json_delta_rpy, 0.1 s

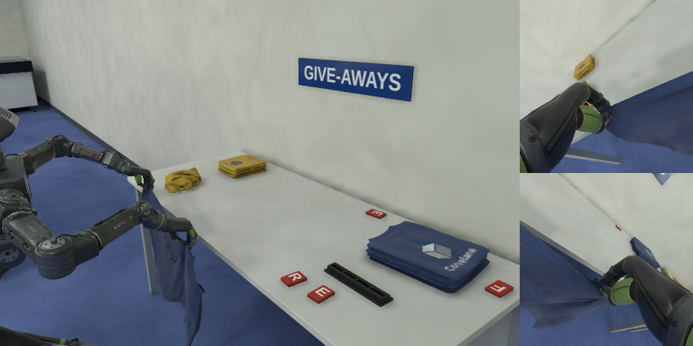R 541 -346 105, 22 2 -97, 97 5 22, 0, tips 17 46 122, 22 60 126, 4 58 126, -13 50 122, -27 52 109. L 570 254 103, 21 2 -98, -97 -13 -21, 0, tips 16 -47 121, 22 -58 126, 5 -55 124, -12 -50 122, -28 -53 110. Base. Camera 157 -1629 828, 44 83 -34, 88 -48 -3

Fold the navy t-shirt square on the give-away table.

{"right": {"position": {"x": -0.6, "y": 0.1, "z": 0.4}}, "left": {"position": {"x": -0.6, "y": 0.1, "z": 0.4}}, "base": {"forward": 5.8, "left": 0.5, "turn_left": 0.0}}
